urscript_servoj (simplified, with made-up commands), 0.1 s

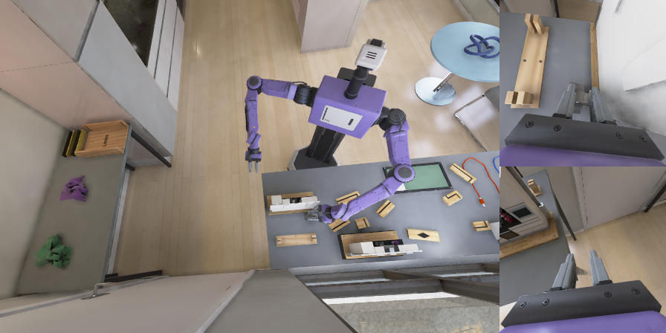R joints 131 86 37 115 67 42 3, 546 -361 137, 62 22 -75, 33 -94 0, 28. L joints 80 30 85 69 99 52 -57, 651 59 78, 23 -60 -77, -93 -36 0, 29. Torso joints 798. Base. Camera 939 -73 1347, -31 -24 -92, -43 90 -9
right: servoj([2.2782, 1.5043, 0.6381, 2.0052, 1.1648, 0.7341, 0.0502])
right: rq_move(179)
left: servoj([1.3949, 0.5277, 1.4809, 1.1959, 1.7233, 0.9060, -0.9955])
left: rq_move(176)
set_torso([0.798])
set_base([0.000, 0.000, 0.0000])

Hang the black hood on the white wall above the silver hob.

right: servoj([2.2795, 1.5069, 0.6386, 2.0086, 1.1602, 0.7371, 0.0518])
left: servoj([1.5032, 0.6511, 1.4542, 1.3753, 1.6546, 0.9016, -0.7804])
left: rq_move(255)
set_base([0.000, 0.000, 0.0001])
